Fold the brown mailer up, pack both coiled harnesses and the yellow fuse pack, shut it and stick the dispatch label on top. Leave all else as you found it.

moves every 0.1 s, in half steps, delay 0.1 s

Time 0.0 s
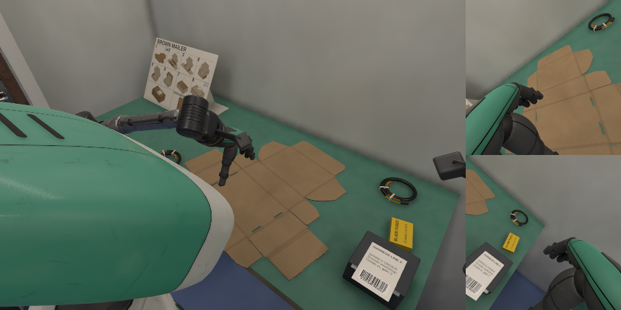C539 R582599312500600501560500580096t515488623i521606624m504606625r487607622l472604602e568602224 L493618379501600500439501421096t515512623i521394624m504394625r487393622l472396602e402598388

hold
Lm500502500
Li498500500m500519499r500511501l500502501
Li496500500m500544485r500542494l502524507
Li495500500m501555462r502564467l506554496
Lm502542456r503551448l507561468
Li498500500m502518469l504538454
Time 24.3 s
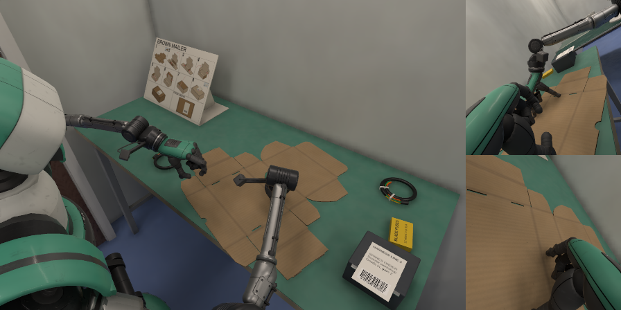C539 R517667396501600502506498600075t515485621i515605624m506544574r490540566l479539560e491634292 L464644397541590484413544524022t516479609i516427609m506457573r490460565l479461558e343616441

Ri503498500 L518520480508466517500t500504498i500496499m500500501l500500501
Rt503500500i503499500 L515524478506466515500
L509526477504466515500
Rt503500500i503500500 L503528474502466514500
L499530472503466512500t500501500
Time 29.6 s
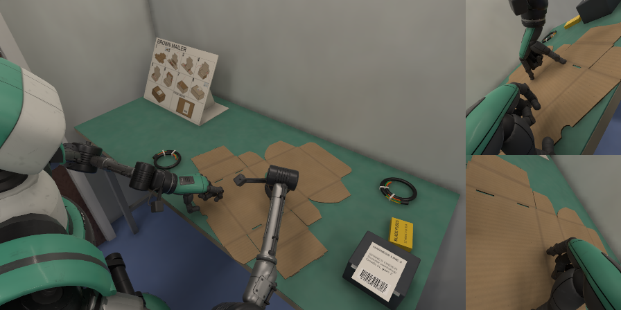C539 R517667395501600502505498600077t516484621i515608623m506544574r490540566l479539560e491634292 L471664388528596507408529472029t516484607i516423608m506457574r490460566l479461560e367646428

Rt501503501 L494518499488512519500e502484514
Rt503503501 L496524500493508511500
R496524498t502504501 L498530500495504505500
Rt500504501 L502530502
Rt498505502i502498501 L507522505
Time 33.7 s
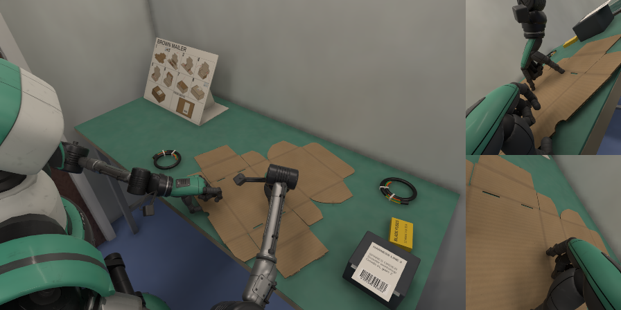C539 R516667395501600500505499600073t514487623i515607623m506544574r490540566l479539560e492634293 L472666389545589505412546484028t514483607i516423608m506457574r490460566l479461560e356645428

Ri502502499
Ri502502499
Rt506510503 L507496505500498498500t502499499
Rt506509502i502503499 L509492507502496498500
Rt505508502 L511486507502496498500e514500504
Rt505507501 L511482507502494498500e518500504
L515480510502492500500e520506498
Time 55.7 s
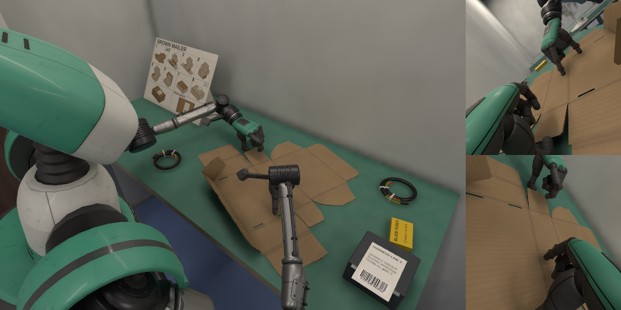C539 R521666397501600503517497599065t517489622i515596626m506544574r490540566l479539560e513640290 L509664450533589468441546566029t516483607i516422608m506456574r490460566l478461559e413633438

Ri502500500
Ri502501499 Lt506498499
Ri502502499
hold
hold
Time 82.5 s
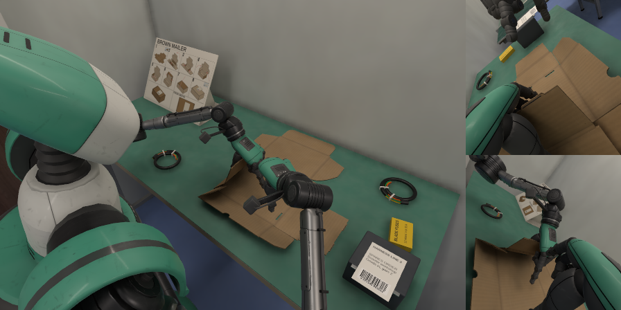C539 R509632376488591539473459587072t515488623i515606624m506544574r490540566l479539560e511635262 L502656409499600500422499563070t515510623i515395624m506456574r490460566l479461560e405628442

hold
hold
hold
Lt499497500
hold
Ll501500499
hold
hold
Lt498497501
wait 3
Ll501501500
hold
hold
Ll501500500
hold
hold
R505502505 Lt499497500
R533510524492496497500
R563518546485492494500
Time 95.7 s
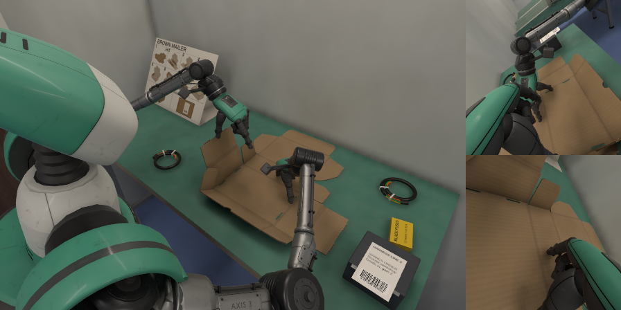C539 R528667409501600500481500598074t515487622i515608623m506544574r490540566l479539560e515632306 L491627419502600495417505556071t515511623i515395624m506456574r490460566l479461560e398618448

L479502524498500496500t500485500i500517496
L479504524496500496500t500486495i500514492
Ri501503498 L481504524496500496500t499489489i500512485
L481504524496500496500t500489484i501511487
L481502522498500496500t500490487i501510491e462488502
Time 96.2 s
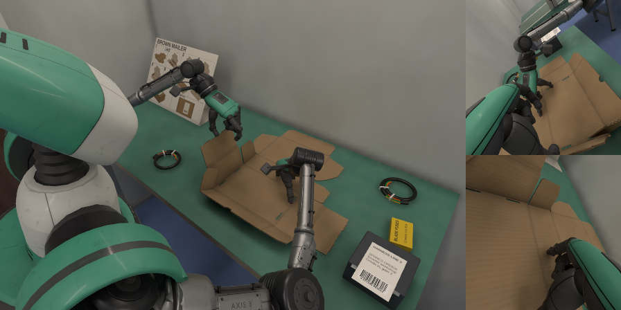C539 R528667409501600500481500598074t515487621i515608623m506544574r490540566l479539560e515632306 L485627424507600493418509556038t515490617i515419613m506456574r490460566l479461560e390618448

Ri501503498 L479502522498500496500t501490492i501503496
Ri501502498 L479504524496500496500t500497497i500502499
L481504524496500496500t501496499i501503500
L481504524496500496500t500500499i500502500
L481504522496500496500t501495499i501505499m500500498r500500498l500500498
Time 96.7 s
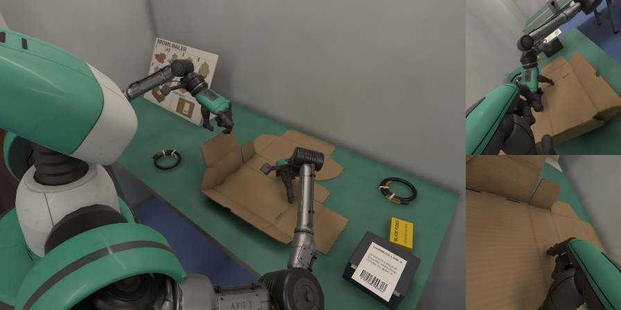C539 R528667409501600500480500598074t515486621i515608623m506544574r490540566l479539560e515632306 L479627429512599491418515556023t516480606i517427607m506456574r490460566l479461560e380615448

L488510519t500498500i500501500m500501500r501500500l500501500
Ri502502498 L494514513t500498500i501504499m500500499r500500499l500500499
L499518506498502500500t500502501i500499501m500500501r500500501l500500501
L504518502t500500501
L506518501500500500500
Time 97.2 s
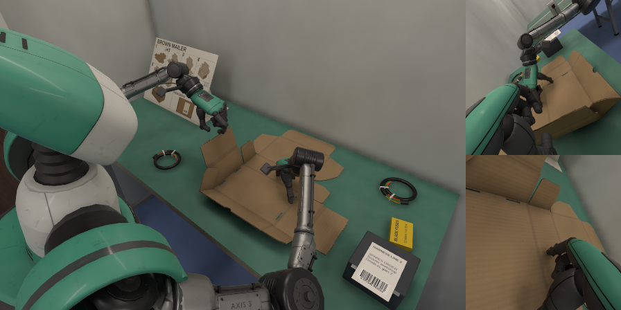C539 R528667409501600500481500598074t515486621i515608623m506544574r490540566l479539560e515632306 L476629432514599490419517556019t517478606i517431607m506456573r490460565l478461559e374614447

R498528500 L506520501t500499500
R498514500 L508526499
R498500500 L510532497
R498486502 L511536495
R498474500 L507536495
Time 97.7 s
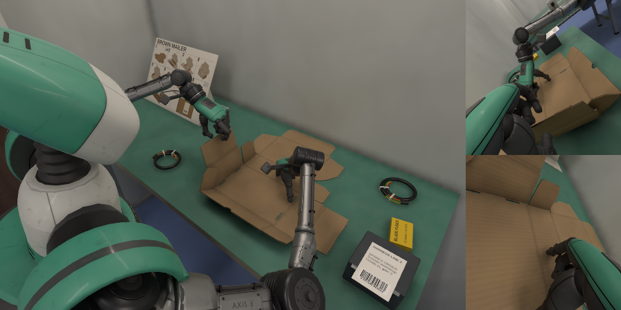C539 R528666409500600500481500598069t516491622i516607623m506544574r490540566l479539560e515632305 L478636431514599490419517556020t517477607i517429608m506456574r490460566l478461560e374616447

R498464500t500497501i500502499e510482499 L505534493
R500464498t499496501i499500500 L505532493
R500478498 L503522494
Ri499501500
R500500500t500499500 L500500500
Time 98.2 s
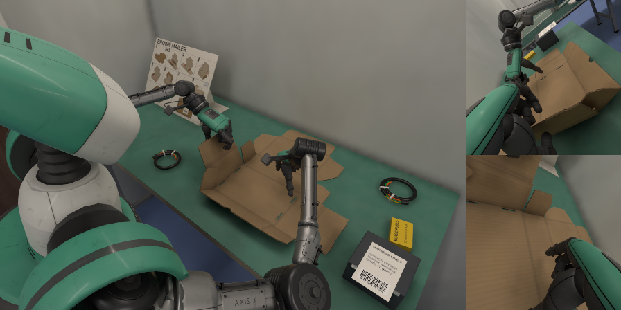C539 R528659408500600500480500598071t515488623i516606624m506544574r490540566l479539560e517629306 L480643430514599490419517556020t517477607i517429608m506456574r490460566l478461560e374618446

Lt501497500i500503500
Lt501495500i500505500
hold
Li500505500
Lt500498500i501505500
Li501505500
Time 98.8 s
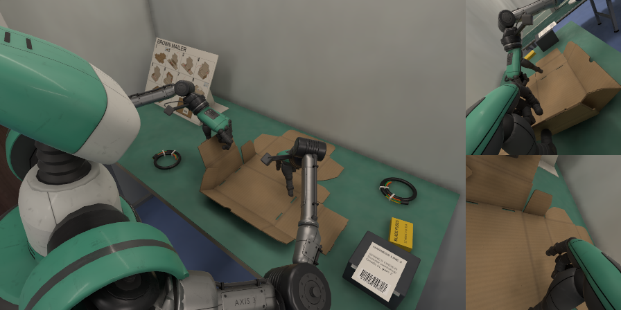C539 R528659409500600500480500598072t515487623i515606624m506544574r490540566l479539560e517629306 L480643430514599490419517556013t517473607i517433608m506456574r490460566l478461560e374618446

Lt500498500i501505500
Lt500497500i500505500
Lt500501500i500505500
Li500505500
Li501505500
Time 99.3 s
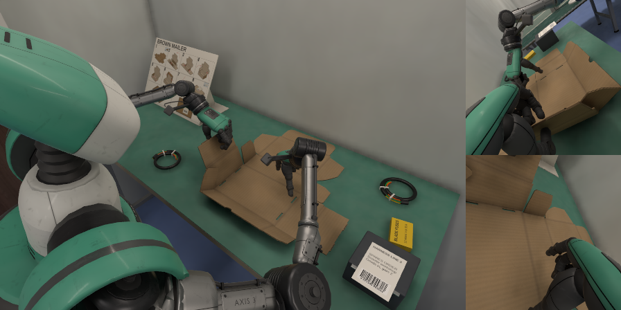C539 R528659409500600500480500598072t515487623i515606624m506544574r490540566l479539560e517629306 L480643430514599490419517556007t517470607i518441608m506456574r490460566l478461560e374618446

Li501505500
Lt500498499i500501499
Lt501494498i501504497m500500499r500500499l501500499
Lt500495500i500502500m500500501r501500500l501500500
Lt500499500i500501500m500500501r501500500
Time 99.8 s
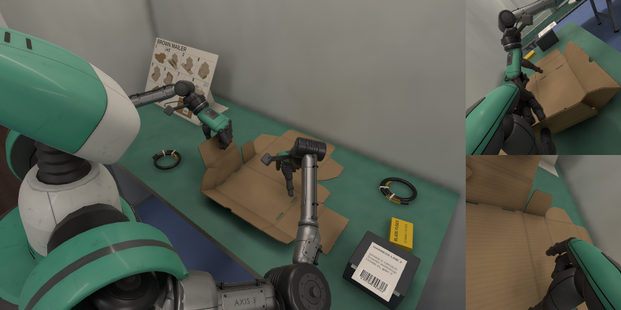C539 R528659409500600500480500598072t515487623i515606624m506544574r490540566l479539560e517629306 L480643430514599490419517556004t517470606i519447607m506456574r490460566l478461560e374618446

Lt500496498i500504498m500500498r500500498l500500498
Lt501492495i502508494m500500497r499500497
Lt501491495i502508494m500500497l501500497
Lt501490495i502510495m500500497r500500497l501499497
L500500502t500490495m500500497r500500497
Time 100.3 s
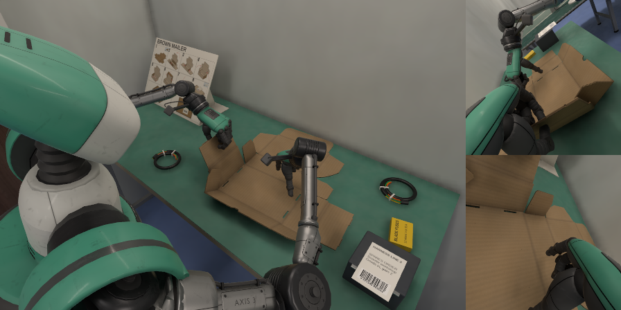C539 R528659409500600500480500598072t515487623i515606624m506544574r490540566l479539560e517629306 L480643430514599490419517556000t518466606i520450606m506456572r490459564l479461557e374618446

L498500516500506500500m500500497l500500498
L498500530500512500500i502510494m500500497r500500497l500500498
L499500540500516500500m500500497l500500498
L499500540500516500500
L500502538500518500500m500500497r500500497l500499498
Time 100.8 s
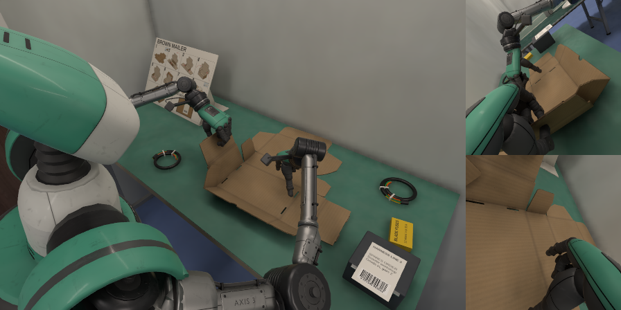C539 R528659408500600500480500598072t515487623i515606624m506544574r490540566l479539560e517629306 L479643435513599489424517562000t518466606i520451607m507456567r490459561l479460554e376619446

L498500538500518500500
L500500538500516500500
L500500538500516500500m500499498r500499497l500499499
L501502540500518502500
L503502541502518502500
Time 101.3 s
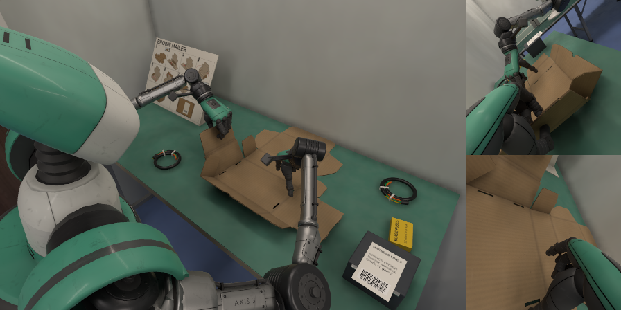C539 R528659408500600500480500598072t515487623i515606624m506544574r490540566l479539560e517629306 L479643444512598487434518573000t518466606i520451607m507456564r490458559l478459552e384621446

L503502539502518500500
L502502536502518500500
L501502524500512500500
hold
hold
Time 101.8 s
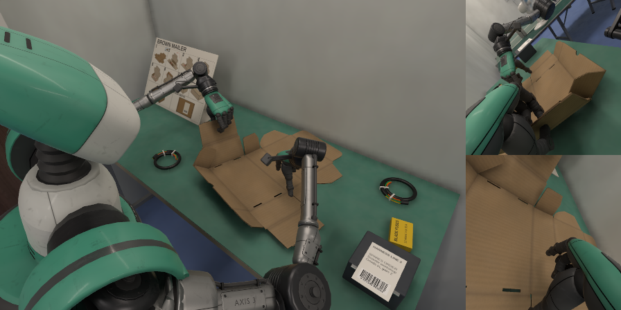C539 R528659409500600500481500598072t515487623i515606624m506544574r490540566l479539560e517629306 L479643454509598485447518583000t518466607i520451607m507455563r490457557l478458551e394621447

hold
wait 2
R498498498
R496498498
R498498498
hold
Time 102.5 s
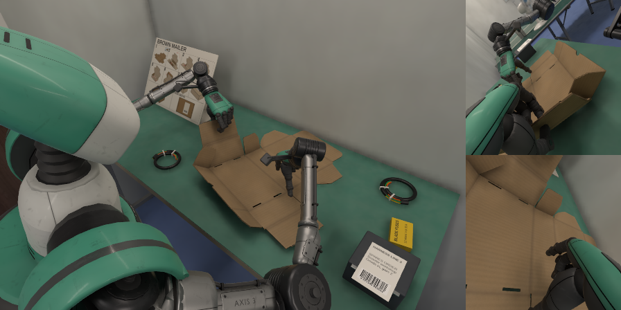C539 R527659408500600500481500598072t515487623i515606624m506544574r490540566l479539560e517629305 L479643454509598485447518583000t518466607i520451607m507455563r490457557l478458551e394621447

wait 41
L504508496
L507514493t500492496i502507495r500500499
L505514493t500497499i500503499
L504510496t500501500i500500501r500500501
Lt500502500i500499501
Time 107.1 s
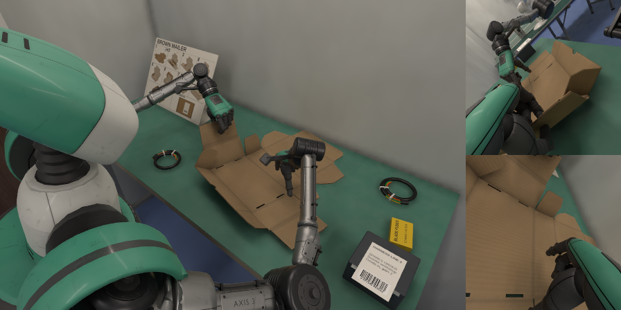C539 R527658408500600500480500598072t515487623i515606624m506544574r490540566l479539560e517629305 L479644453509598485447518583000t518466607i520451606m507455563r490457556l478458551e393622447

Lt499502500i500498501
Lt500502500i500497500
Lt499505501i499493500m500500502r500501501l500501501
Lt499509500i498485500m500501506r500500503l500502504
Lt499508500i498486500r500502505l500501503
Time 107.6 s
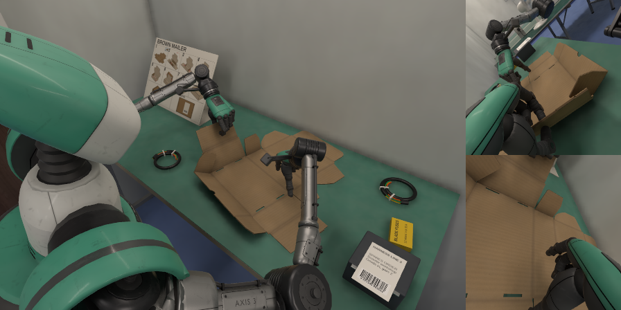C539 R527659408500600500481500598072t515487623i515606624m506544574r490540566l479539560e517629305 L480645453509598485447518583004t518470607i519447607m507455563r490457558l478459552e394622447

Lt499503499m500500506r500500504l501502503
Lt500498499m500500506l501501504
Lr500500502l501501504
R498496496502500500500t500503501i500492502 L500494500t500498500
R494482479506504501500t500508502i500486502 L498474502m500500501r500500502
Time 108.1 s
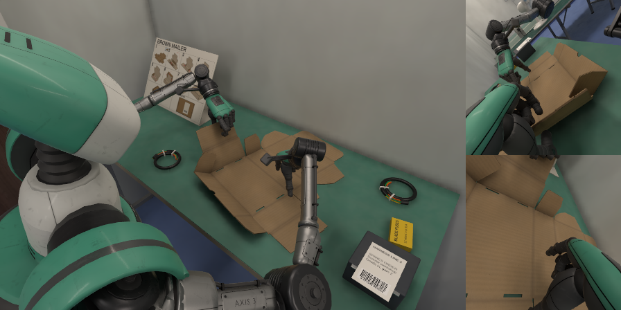C539 R527659408500600500481500598072t515487623i515606624m506544574r490540566l479539560e517629305 L480645453509598485447518583016t517475606i517433607m507456572r490458562l479461557e394622447

R490464463512506501500t500511501i500484497 L498454504r500501502l500500501
R488456452514508504500t500511501i500488494 L496442502e505476509
R486456450514506504500t500509498i500489486 L496440500
R480466449512502503500t500509493i501490485 L501442492504494502500
R474476447510498503500t500511486i500496492 L513446479505488505500
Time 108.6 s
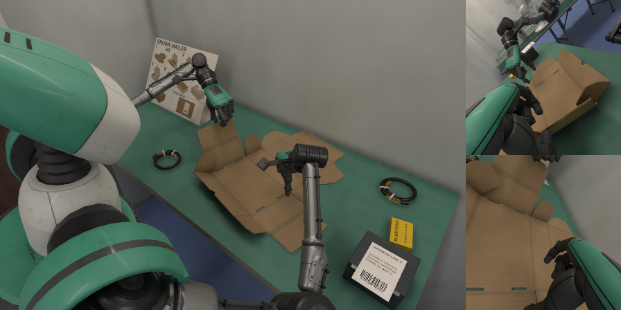C539 R525650399499600510486490598048t515501625i515584618m506544574r490540566l479539560e518631293 L479634453509598485447517583014t517474607i517433607m507456574r490459565l479461559e395618448

R468488446508492503500t501511485i500499497 L527460455507480507500
R466498446504488502500t500507498i500496498m500500499r500500499l500500499 L540474434509474507500
R464506445504484502500t499498502i500499498m501500500r500500499 L549490423511470509500
R462510447504484502500t499501497i500501500r500501500 L554500420511468509500t500503500i500497500
R462510447504484502500t500506494i501497499m500500499r500500499 L556510418509470509500t499508500i499491500
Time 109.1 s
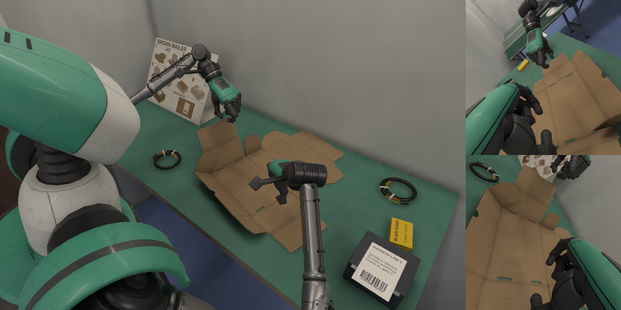C539 R518647387497599516480484597030t516515613i516577608m506544574r490540566l479539559e516633277 L485625443505600493434509574014t517474607i517433607m507456574r490459566l479461559e398616448

R465508452502484500500t500500496i500500499m499500500r500500501l500500501 L554516422507472507500t498511503i498487504e535500494
R479506469500490500500t500499501 L534512450506482503500t497515511i498484513
R491502489500496502500t500499498i499502500m500500501 Lt499515516i499483517
Lt500518514i500486512
L500500502498500500500t501519507i500488505
